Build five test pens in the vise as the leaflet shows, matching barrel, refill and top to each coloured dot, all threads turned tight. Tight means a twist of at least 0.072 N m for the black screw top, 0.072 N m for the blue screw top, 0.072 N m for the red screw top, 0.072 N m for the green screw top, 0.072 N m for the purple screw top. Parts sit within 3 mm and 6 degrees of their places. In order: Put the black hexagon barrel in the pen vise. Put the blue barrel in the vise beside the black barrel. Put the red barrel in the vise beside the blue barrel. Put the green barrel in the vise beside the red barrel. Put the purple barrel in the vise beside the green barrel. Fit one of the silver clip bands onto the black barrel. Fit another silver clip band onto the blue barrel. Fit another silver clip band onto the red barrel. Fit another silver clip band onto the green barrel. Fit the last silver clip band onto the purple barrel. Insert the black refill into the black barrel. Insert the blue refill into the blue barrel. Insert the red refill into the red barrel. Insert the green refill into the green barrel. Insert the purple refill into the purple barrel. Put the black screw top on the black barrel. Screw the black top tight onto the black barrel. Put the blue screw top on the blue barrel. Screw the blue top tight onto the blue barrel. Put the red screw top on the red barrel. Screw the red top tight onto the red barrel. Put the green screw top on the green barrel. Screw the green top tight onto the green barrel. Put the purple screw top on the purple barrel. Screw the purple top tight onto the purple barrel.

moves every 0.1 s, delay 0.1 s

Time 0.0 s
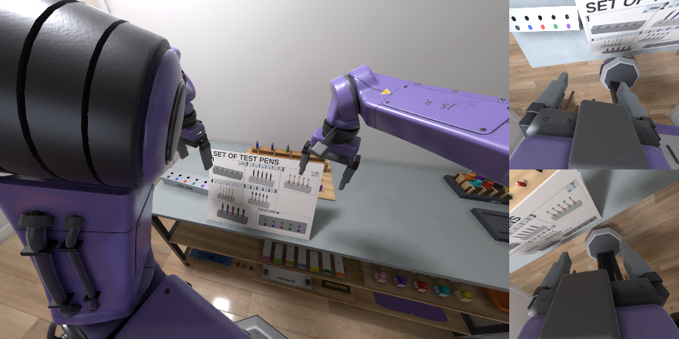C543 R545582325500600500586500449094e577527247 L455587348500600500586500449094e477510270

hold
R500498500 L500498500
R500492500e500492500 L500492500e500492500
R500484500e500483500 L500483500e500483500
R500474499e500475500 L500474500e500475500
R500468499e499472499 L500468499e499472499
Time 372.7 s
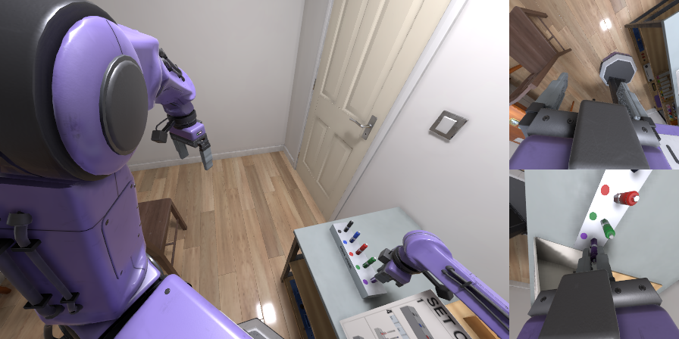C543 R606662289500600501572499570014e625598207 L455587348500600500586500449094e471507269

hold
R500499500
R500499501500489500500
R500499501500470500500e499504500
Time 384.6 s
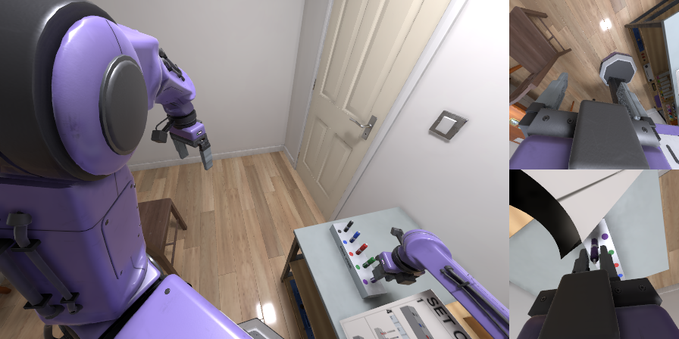C543 R607663289500600500400500496024e623603207 L455587348500600500586500449094e471507269

hold
hold
hold
hold
R500500499500500500494
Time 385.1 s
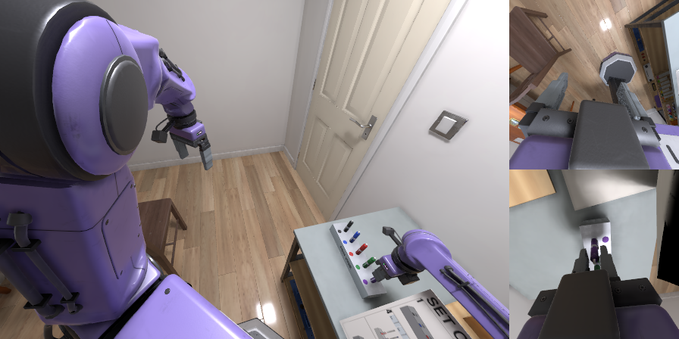C543 R607663289500600500401500483024e623603207 L455587348500600500586500449094e471507269

hold
R499500500500500500494
hold
R499500500500500500495
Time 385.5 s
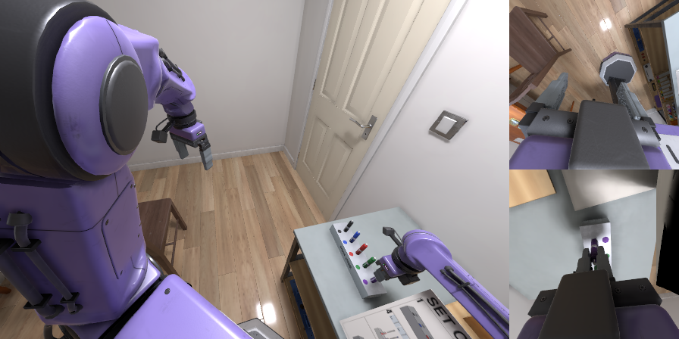C543 R607663289501600500401500483014e623603207 L455587348500600500586500449094e471507269

R500500500
R500500500500511501500e499503499
R500500500500530501500
R500500500500548500500e500500500
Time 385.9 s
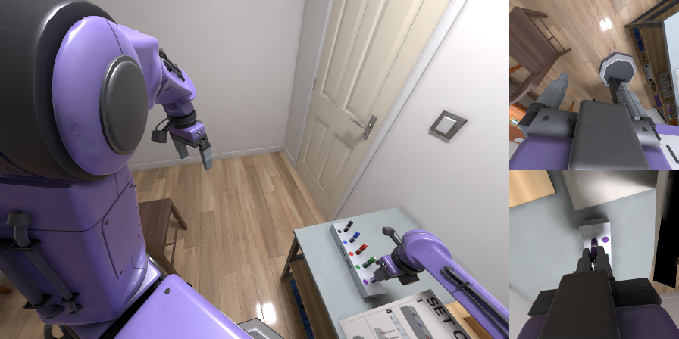C543 R607663289500600500401500489014e623604207 L455587348500600500586500449094e471507269

R500500500500559500500
R500500500500562500500e501497500
R500500500500563500500
R500500500500562500500e501497500
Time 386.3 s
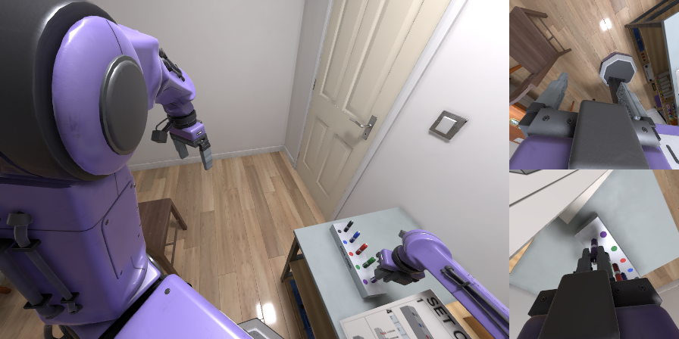C543 R607663289500600500415500552014e624602207 L455587348500600500586500449094e471507269

R500500500500562499500
R500500500500562499500e501498500
R500500500500563499500
R500500500500563500500
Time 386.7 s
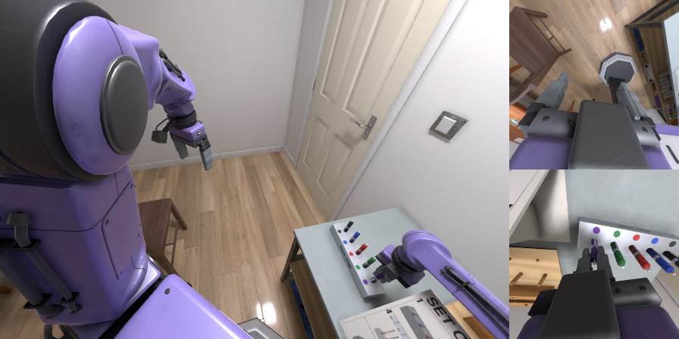C543 R606663289500600500470500595014e624601207 L455587348500600500586500449094e471507269

R500500500500563500500e502495500
R501500499500562500500
R501500499500562500500e501498500
R501500499500551500500
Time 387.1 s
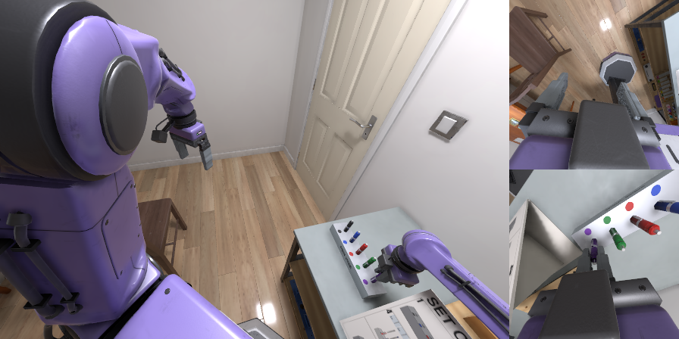C543 R606663289500600500541500591014e625599207 L455587348500600500586500449094e471507269

R500500499500533500500
hold
hold
hold
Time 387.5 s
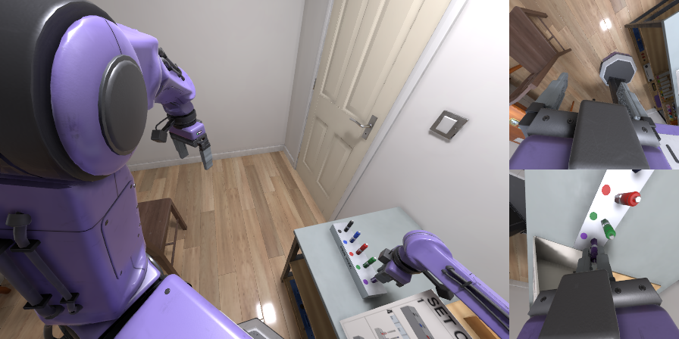C543 R606662289500600501572499570014e625598207 L455587348500600500586500449094e471507269

hold
R500500500499500500510
hold
hold
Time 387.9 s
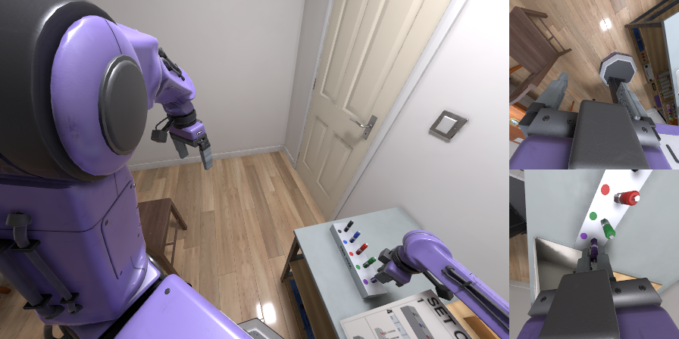C543 R606662289500600500572500570024e625598208 L455586348500600500586500449094e471507269

hold
R500500500500489500500
R500500500500470500500e499503499
R500500500500451500500
R500500500500441500500e498506498
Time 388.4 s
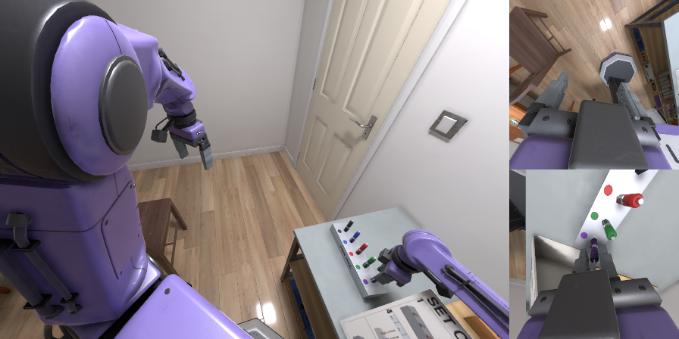C543 R606663289500600500558500581024e625599208 L455587348500600500586500449094e471507269

R500499500500438500500
R500500500500438500500e498506498
R500500500500437500500
R500500500500437500500e498506498
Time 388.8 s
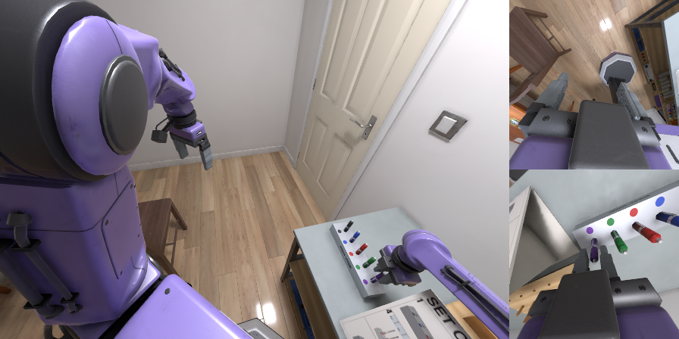C543 R606663289500600500491500600024e624601207 L455587348500600500586500449094e471507269

R500500500500437500500
R500500500500438500500e498506498
R499500500500438500500
R499499500500438500500e498506499
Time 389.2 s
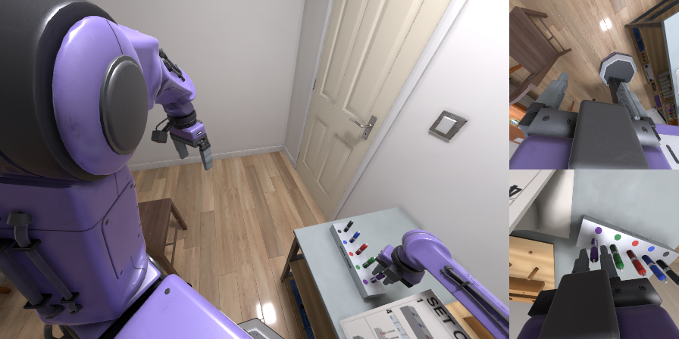C543 R607663289500600500427500568024e624602207 L455587348500600500586500449094e471507269

R499500499500437500500
R500500500500437500500e498506499
R501500500500448500500
R500500500500468500500
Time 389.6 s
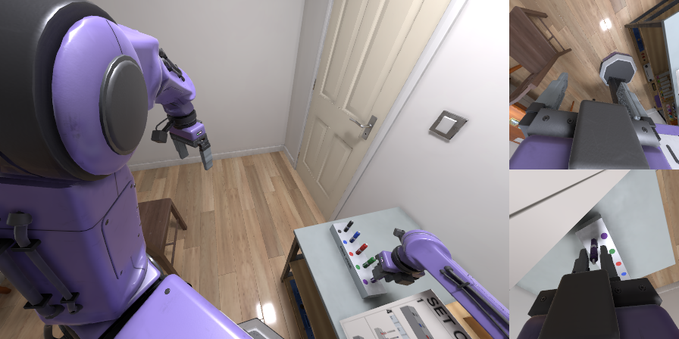C543 R606663289500600500400500503024e623604207 L455587348500600500586500449094e471507269

hold
hold
hold
hold
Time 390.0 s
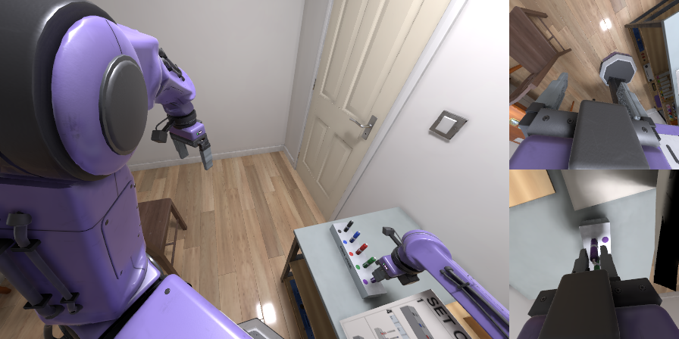C543 R606663289500600500401500483024e623604207 L455587348500600500586500449094e471507269

R500500500500500500494
hold
R500500500500500500494
hold
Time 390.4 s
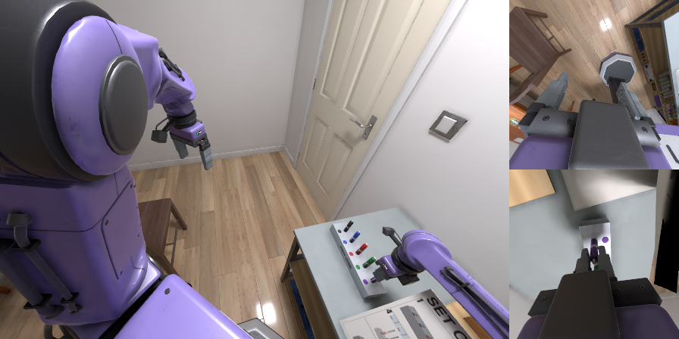C543 R606663289501600500401501483014e623604207 L455587348500600500586500449094e471507269

R500500500500500500495
hold
R500500500500511500500
R500500500500530500500e500499500
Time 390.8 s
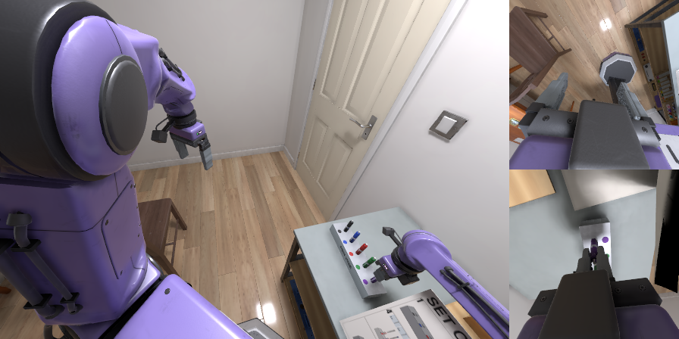C543 R606663289500600500401500489014e623604207 L455587348500600500586500449094e471507269

R500500500500548500500
R500500500500559500500e501497500
R500500500500562500500
R500500500500562500500e502496500
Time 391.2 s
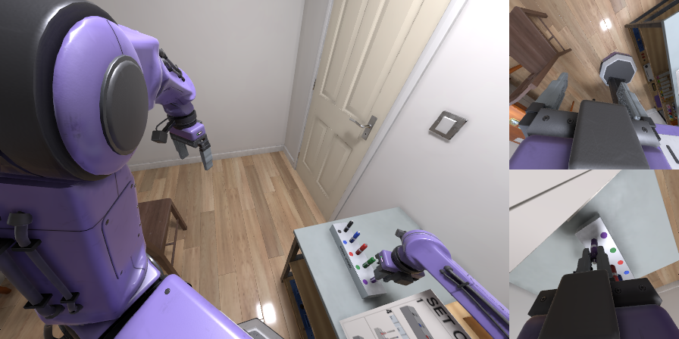C543 R606663289500600500410500544014e624603207 L455587348500600500586500449094e471507270

R500500500500562500500
R500500500500562500500e501498500
R500500500500563500500
R500500500500563500500e501498500
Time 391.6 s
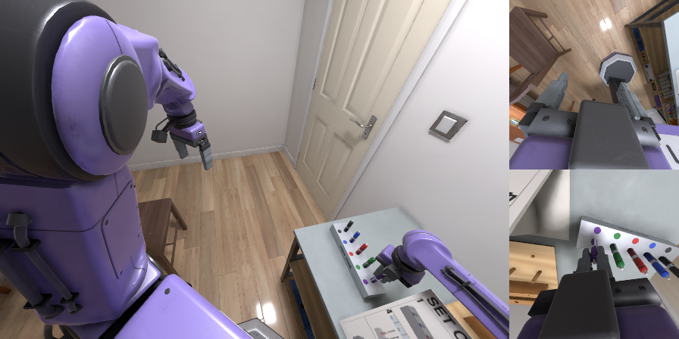C543 R606663289500600500461500592014e624601207 L455587348500600500586500449094e471507269

R500500499500563500500
R500500499500562500500e501497501
R500500499499562500500
R500500500499562500500e500498502
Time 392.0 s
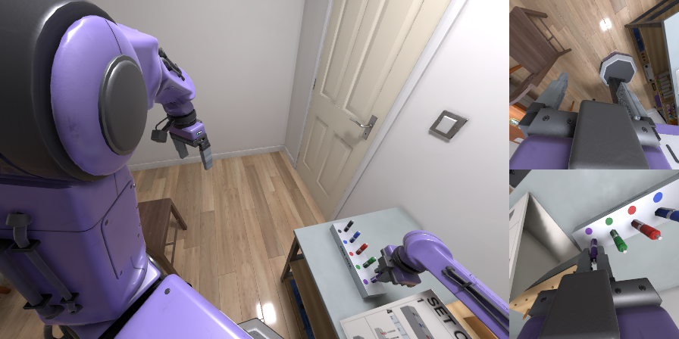C543 R606663289500600501532499595014e625599207 L455587348500600500586500449094e471507269

R500500500499552500500
R500500500499533500500
hold
hold
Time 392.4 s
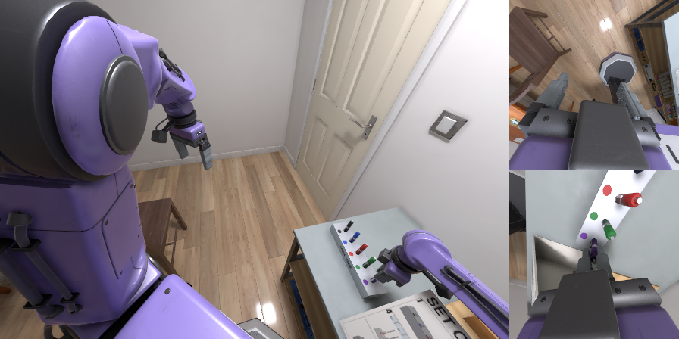C543 R606663289500600500571500570014e625599208 L455587348500600500586500449094e471507269

hold
hold
R500500499500500500510
hold
hold
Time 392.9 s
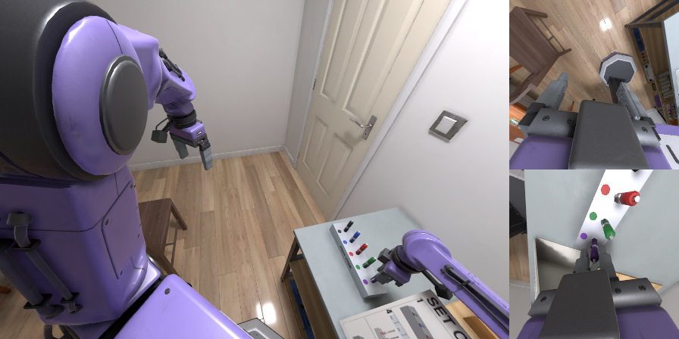C543 R606663289500600500572500570024e625599208 L455587348500600500586500449094e471507269

hold
R500499500500489500500
R500499500500470500500e499503500
R500499500500451500500
R500500500500441500500
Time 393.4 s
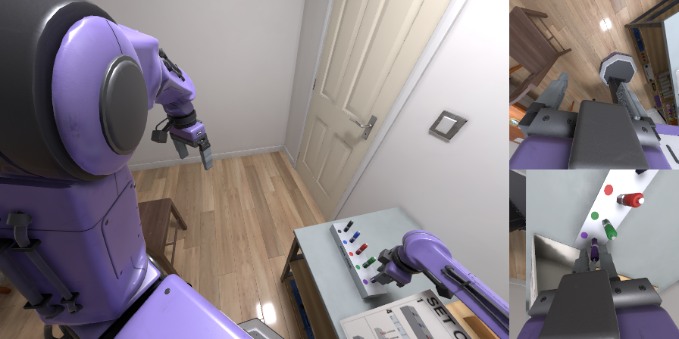C543 R606663289500600500558500582024e625599207 L455587348500600500586500449094e471507269

R500500500500438500500e498506500
R500500500500438500500
R500500500500437500500
R500500500500437500500e499504499
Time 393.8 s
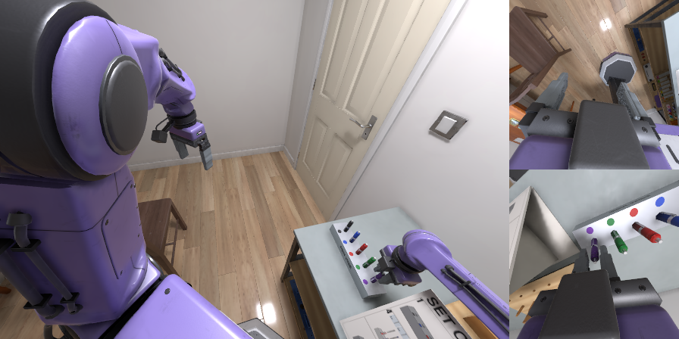C543 R606663289500600500491500600024e624601207 L455587348500600500586500449094e471507269

R500500500500437500500
R500500500500438500500e498507498
R500500500500438500500
R499500500500438500500e498506498
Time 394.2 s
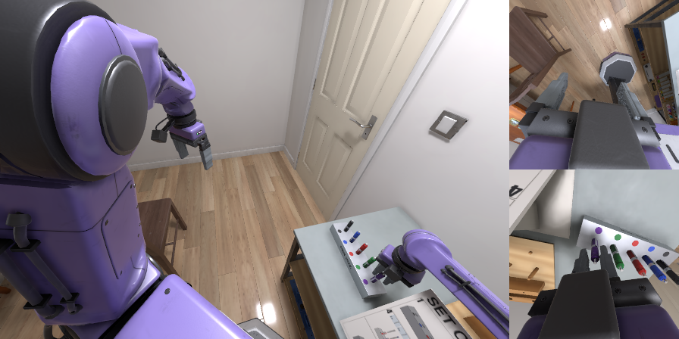C543 R607662289500600500427500568024e624602207 L455586348500600500586500449094e471507269

R499500500500437500500
R499500500500437500500e498505498
R500500500500448500500
R500500500500468501500
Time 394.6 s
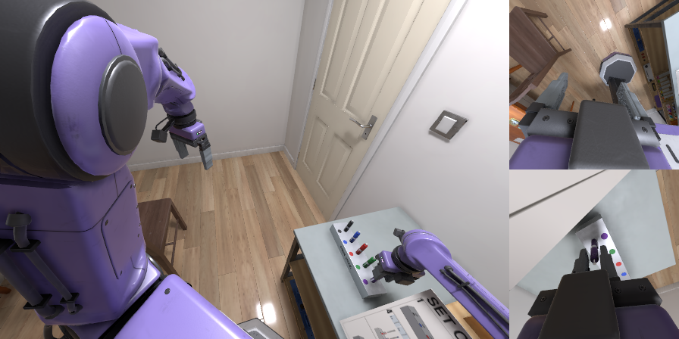C543 R606662289501600500400501503024e623603207 L455587348500600500586500449094e471507269

hold
hold
hold
hold
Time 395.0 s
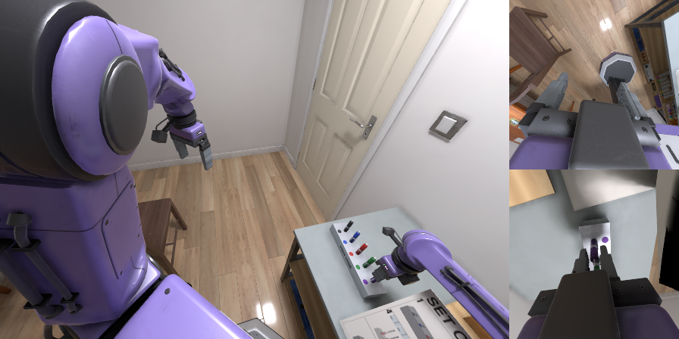C543 R606663289500600500401500483024e623604207 L455587348500600500586500449094e471507269

R500500500500500500476
hold
hold
hold
R500500500500510500500
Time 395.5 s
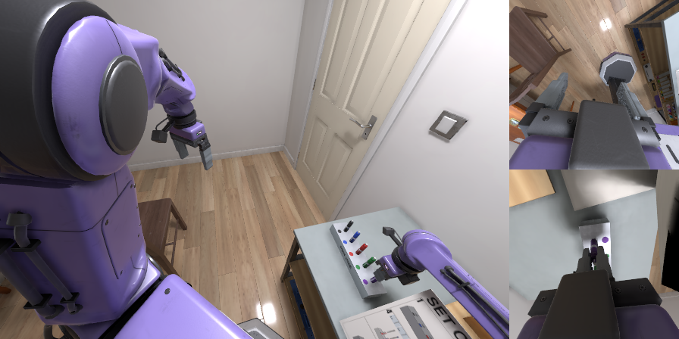C543 R606663289500600500401500483013e623604207 L455587348500600500586500449094e471507269

R500500500500527500500e500500500
R500500500500544500500
R500500500500553499500e501498500
R500500500500556499500
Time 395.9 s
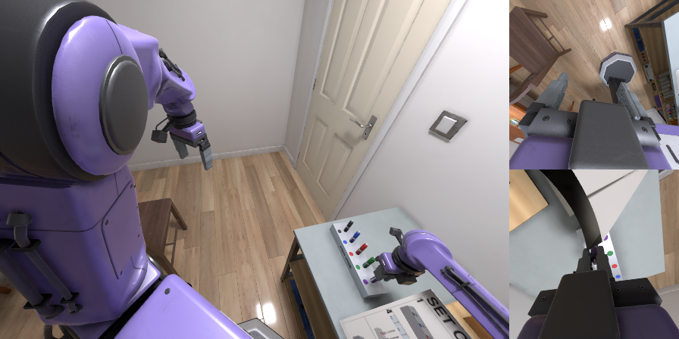C543 R606663289500600500403500523013e624603207 L455587348500600500586500449094e471507269

R500500500500557499500e501497500
R500500500500557500500
R500500500500557500500e501497500
R500500500500555500500
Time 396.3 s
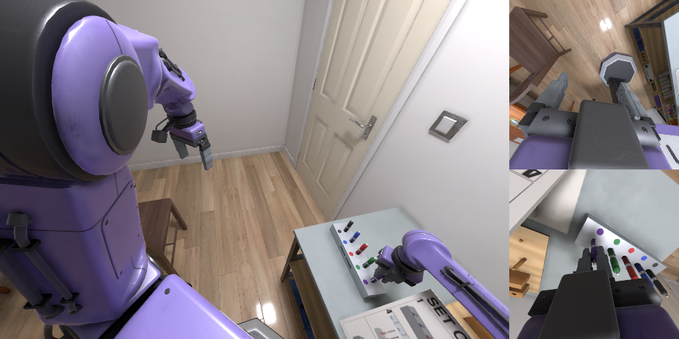C543 R606663289500600500437500578013e624602207 L455587348500600500586500449094e471507269

R500500500500552500500e501498501
R500500500500548500500
R500500500500543500500
R500500499500538500500e500498501
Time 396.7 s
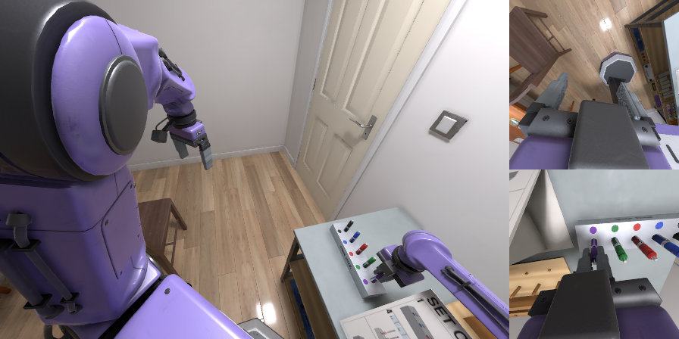C543 R606663289500600500489500599013e625600207 L455587348500600500586500449094e471507269

R501500499499534500500
R501500499500531500500
R501500499500528500500
R500500499500526500500e500500500
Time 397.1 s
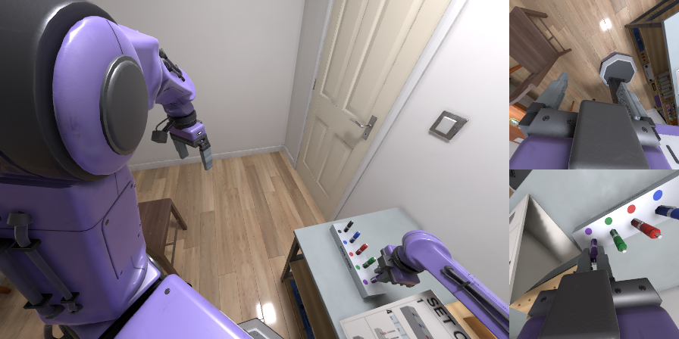C543 R607663289500600500526500597014e625600207 L455587348500600500586500449094e471507269

R500500499499525500500
R500500499499525500500
R500500499500525500500
R500500500500524500500
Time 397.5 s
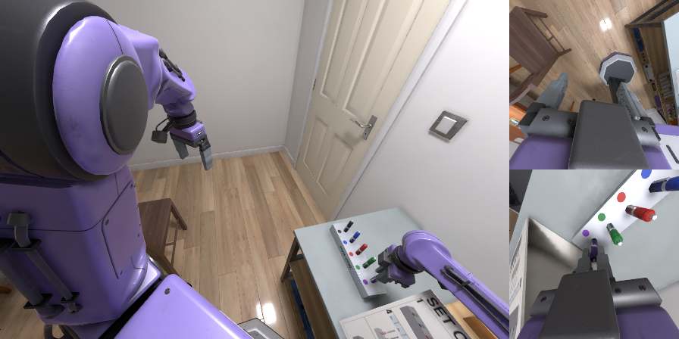C543 R607663289500600500552500585014e625599207 L455587348500600500586500449094e471507269

R500500500500524500500e500500500
R500500500500520500500
hold
hold
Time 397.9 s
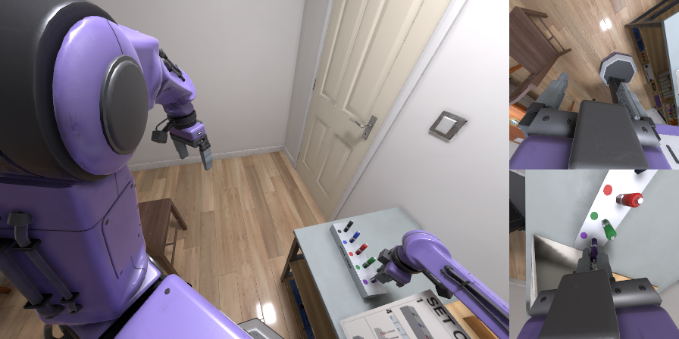C543 R607663289500600500571500571014e625599208 L455587348500600500586500449094e471507270

hold
hold
R500500499500494500500
R500500499500489500500
R500500500500489500500
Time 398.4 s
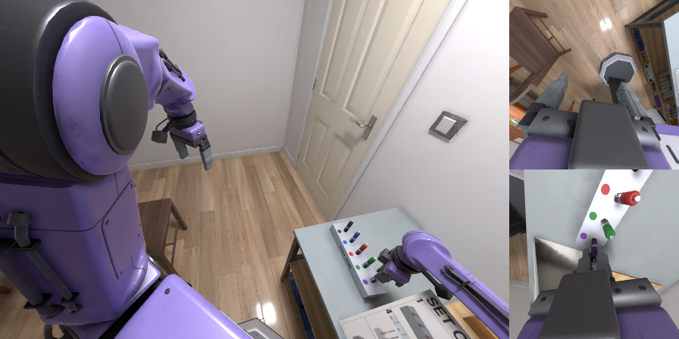C543 R607663289500600500569500572013e625599207 L455587348500600500586500449094e471507269

hold
R500500500
hold
hold
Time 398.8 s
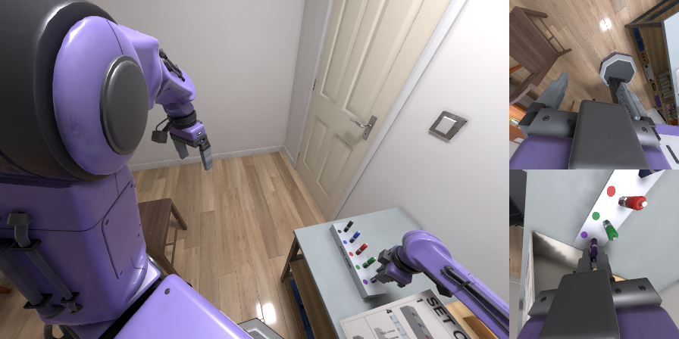C543 R607663289500600500563500577013e625599208 L455587348500600500586500449094e471507269

R500500500500500500510
hold
hold
hold
R499500500500489500500
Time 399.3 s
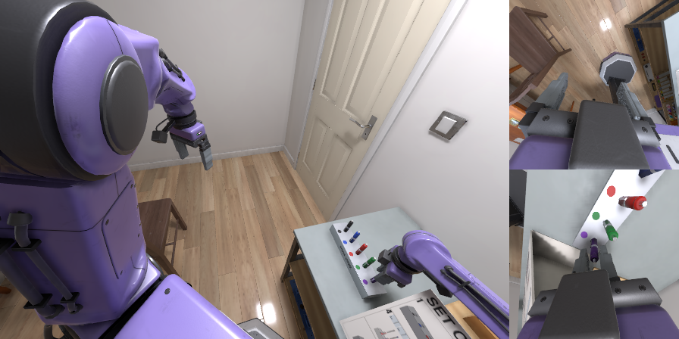C543 R607663289500600500563500577023e625599208 L455587348500600500586500449094e471507270

R499500500500469500500e499504500
R499500500500450500500
R500500500500440500500e498506499
R500500499500438500500
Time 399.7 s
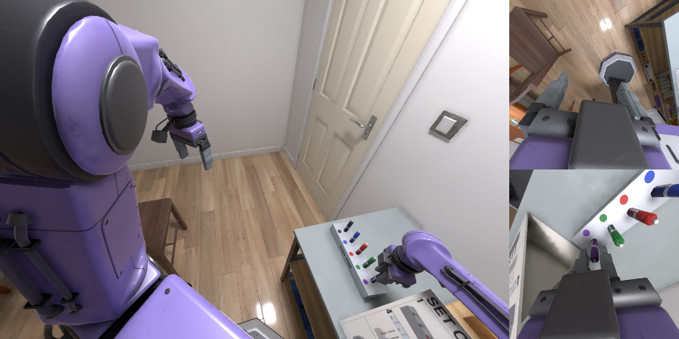C543 R606663289500600500523500597023e625600207 L455587348500600500586500449094e471507269

R500500500500437500500e498506499
R500500500500437500500
R500500500500437500500e498506500
R500499500500448500500
